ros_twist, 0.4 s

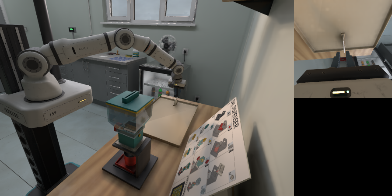R 533 634 914, 1 38 -92, -100 0 -1, 18. Base. Camera 791 -349 1322, -42 81 -42, 88 47 4

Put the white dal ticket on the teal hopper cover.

twist: {linear: {x: -0.012, y: 0.006, z: -0.069}, angular: {x: -0.01, y: 0.02, z: 0.02}}
gripper: {position: 0.018}
cmd_vel: {linear: {x: 0.000, y: 0.000}, angular: {z: 0.000}}
